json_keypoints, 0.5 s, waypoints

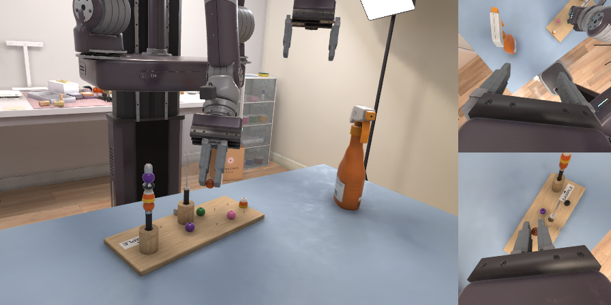R 464 -112 91, 48 -40 -78, -63 -78 2, 16. L 372 199 324, 28 -29 -92, -72 -69 0, 94. Base. Camera 971 -428 330, -78 55 -30, 56 83 6
{"right": {"points": [407.1, -64.3, 184.8, 475.8, -98.1, 90.6, 453.1, -126.5, 91.2]}, "left": {"points": [338.5, 233.5, 433.7, 331.1, 159.4, 323.7, 413.1, 238.6, 323.9]}, "base": [0.0, 0.0, 0.000]}

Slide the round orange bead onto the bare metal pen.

{"right": {"points": [385.9, -94.7, 269.3, 453.4, -130.0, 175.1, 432.4, -156.1, 175.8]}, "left": {"points": [338.1, 233.0, 433.9, 330.9, 159.1, 323.7, 412.9, 238.3, 324.3]}}
